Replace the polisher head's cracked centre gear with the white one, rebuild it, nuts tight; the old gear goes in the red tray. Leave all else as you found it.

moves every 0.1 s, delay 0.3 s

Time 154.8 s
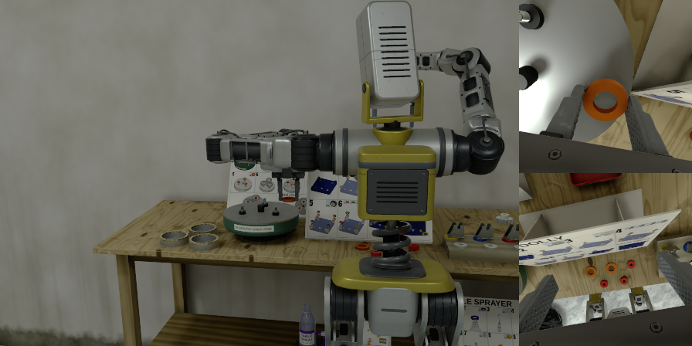C512 R612551677500600500598500483110e650501616 L524612673500600500598500482045e468556626

L535523469
L533529471
L531533472
L530534473
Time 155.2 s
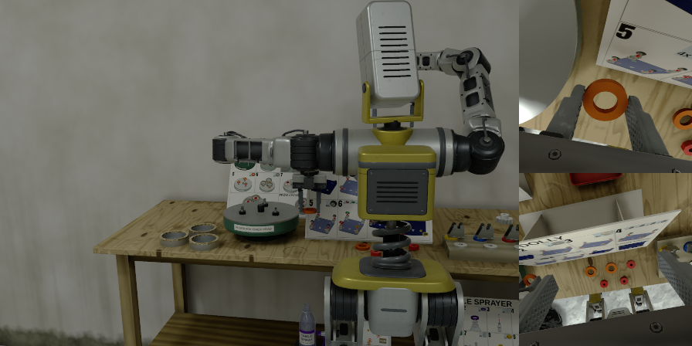C512 R612551677500600500598500483110e650501616 L540619658500600500598500482045e472557632

L527533475500500500500
L521529482
L513524489e514512507
L506517494
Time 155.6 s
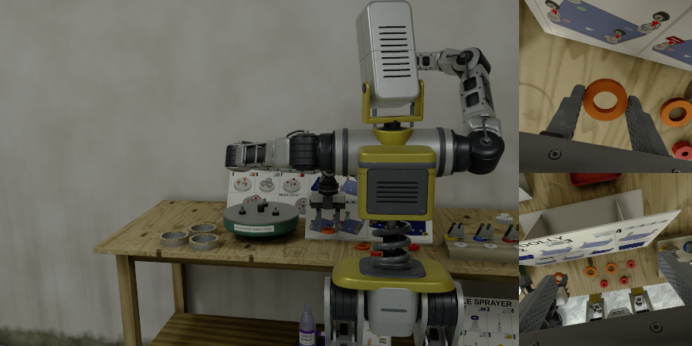C512 R612551677500600500598500483110e650501616 L554633645500600500598500482045e482566639

L502509498
L500504500
hold
hold
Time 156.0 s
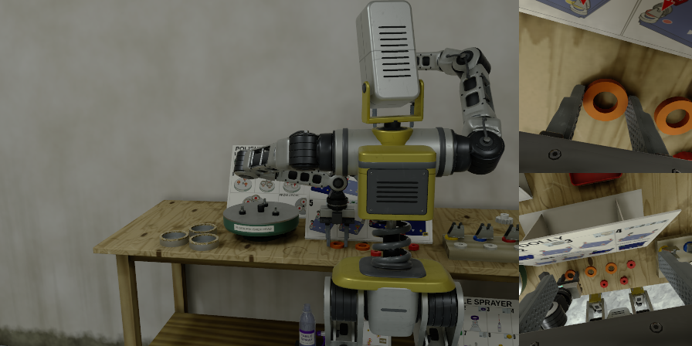C512 R612551677500600500598500483110e650500616 L559642641500600500598500482045e488572643

L500500500
hold
hold
hold
L500500500500500500515
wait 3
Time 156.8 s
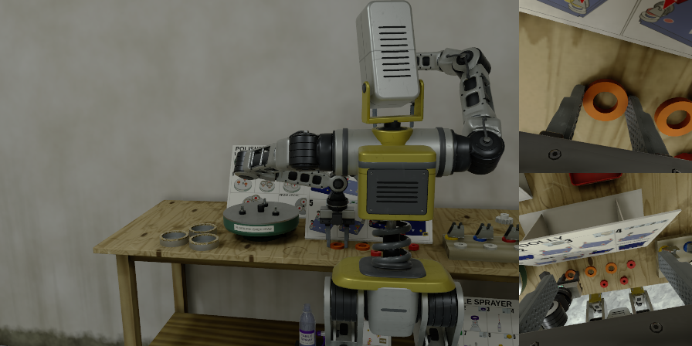C512 R612551677500600500598500483110e650500616 L559643641500600500598500482045e489572643

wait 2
L499492501
L496484502500501500480
L489475506
L482468511500502500500
